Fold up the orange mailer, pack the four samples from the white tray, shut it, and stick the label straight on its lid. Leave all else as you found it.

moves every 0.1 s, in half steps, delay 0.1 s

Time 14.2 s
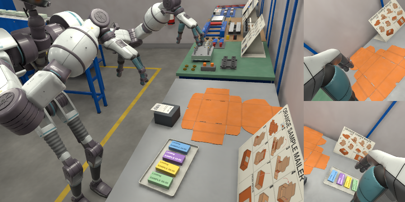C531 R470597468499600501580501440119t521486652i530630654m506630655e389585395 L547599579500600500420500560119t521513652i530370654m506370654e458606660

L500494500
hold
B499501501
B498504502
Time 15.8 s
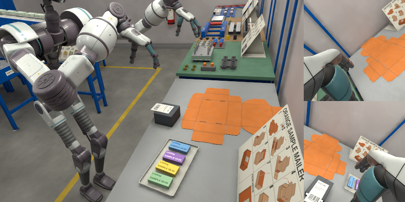C531 R484596511499600501585501448119t521486652i530630654m506630655e409584431 L551598628500600500415500552119t521513652i530370654m506370654e455606701

B486537516
B486538517
B486539518
B485539517
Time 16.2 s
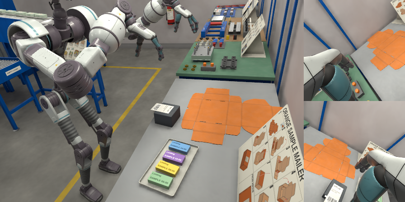C531 R490596535499600500588501452119t521486652i530630654m506630655e420584452 L551598656500600500412501548119t521513652i530370654m506370654e451606724

B485539517
B485538517
B486537517
B487536516
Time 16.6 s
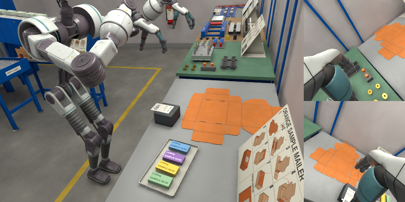C531 R494596561499600500590501457119t521486652i530630654m506630655e429584473 L549598684500600500410501543119t521513652i530370654m506370654e446606746

B487534515
B488532514
B489530513
B490528513
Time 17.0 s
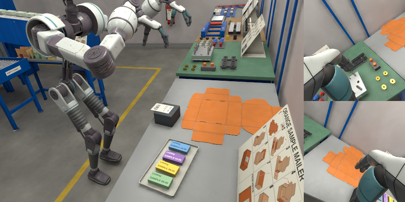C531 R497596582499600500592501461119t521486652i530630654m506630655e436584492 L547598707500600500408501539119t521513652i530370654m506370654e441606765

B490526512
B491523510
B493520508
B494516507
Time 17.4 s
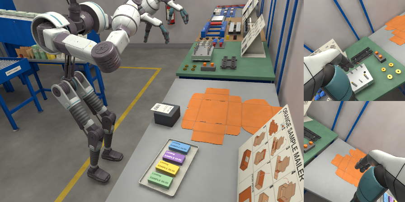C531 R499596598499600500593501464119t521486652i530630654m506630655e440584505 L544598725500600499407501536119t521513652i530370654m506370654e437606779

B495513506
B497510504
B498506503
hold
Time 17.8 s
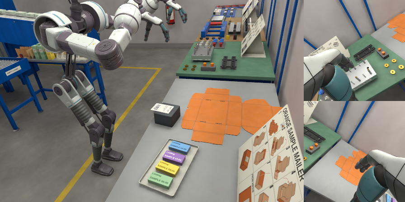C531 R500596604499600500594501465119t521486652i530630654m506630655e442584511 L543598732500600500406501535119t521513652i530370654m506370654e435606785

hold
hold
hold
R503502499
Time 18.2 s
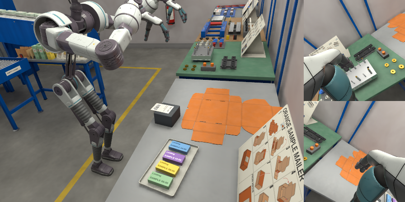C531 R500596604499600500594501465119t521486652i530630654m506630655e442584511 L543598731500600500406501535119t521513652i530370654m506370654e435606785

R508506498e497514498
R514510492503498499500e492526498
R519514483e489534496
R523518477504498500500e485542494
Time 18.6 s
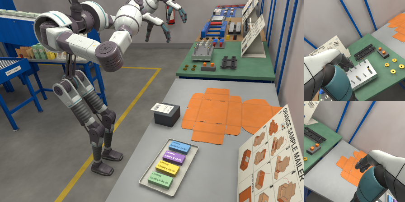C531 R502598602500600502594501466119t521486652i530630654m506630655e441589511 L543598732500600500406501535119t521513652i530370654m506370654e435606785

R528526472505496499500e481552493
R534530467e477560491
R535536460504498498500e472564493
R537542452e466568491
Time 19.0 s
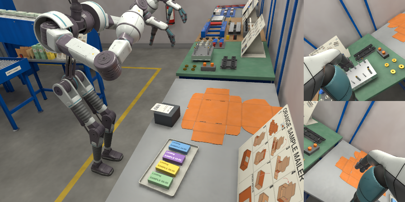C531 R509604595500600505595502468119t521486652i530630654m506630655e436601509 L543598732501600500406501535119t521513652i530370654m506370654e435606785

R536550443502500497500e460572493
R535558437e457576493
R533564429499500497500e452576495
R529568424497500498500e449574495
